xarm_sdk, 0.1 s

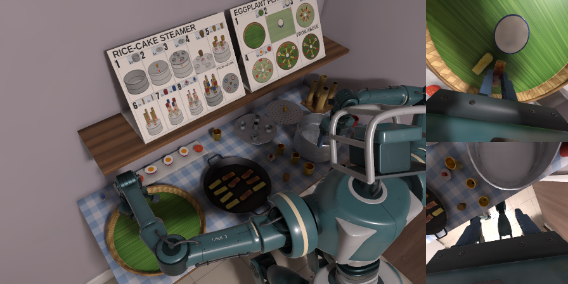R 335 -154 187, 0 0 -100, -4 -100 0, 76. L 372 609 48, 0 0 -100, -72 69 0, 19. Base. Camera -276 567 1090, 63 -24 -74, -36 -93 0
right.set_servo_cartesian([334.6, -153.9, 187.5, 179.8, 0.2, -2.4])
right.set_gripper_position(587)
left.set_servo_cartesian([372.4, 608.8, 48.1, -179.9, 0.1, -133.8])
left.set_gripper_position(144)
base.move(0.0, 0.0, 0.0)

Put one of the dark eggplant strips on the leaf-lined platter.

right.set_servo_cartesian([334.7, -154.0, 187.4, 179.8, 0.2, -2.4])
left.set_servo_cartesian([371.2, 613.7, 42.3, -180.1, 0.4, -134.3])
left.set_gripper_position(123)
base.move(0.1, 0.0, 0.0)
